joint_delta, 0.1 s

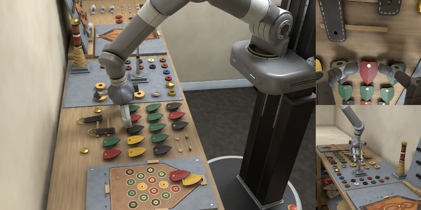R joints -12 54 -30 97 20 55 53, 578 -89 14, -15 4 -99, -22 -98 0, 40, tips 0 -33 158, 30 125 157, 0 31 160, -30 123 159. Torso joints 830. Base. Camera 864 953 861, -30 -75 -59, -93 36 2

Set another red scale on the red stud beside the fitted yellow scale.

R500500500501501499500493t500505500i500501499m500495500r500502498 B500500500
